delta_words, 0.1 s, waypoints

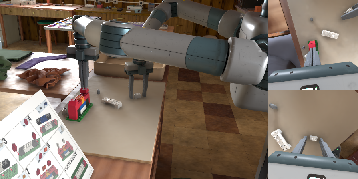R 36 550 1174, 0 100 0, 93 0 37, 58. L -204 460 1076, 0 100 -4, 98 0 -21, 2. Base. Camera 580, 1 41 91, 100 -3 0

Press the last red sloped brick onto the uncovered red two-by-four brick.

R right 1 L right 1 down 40 near 2 tipaway 0 open 4 B500500500
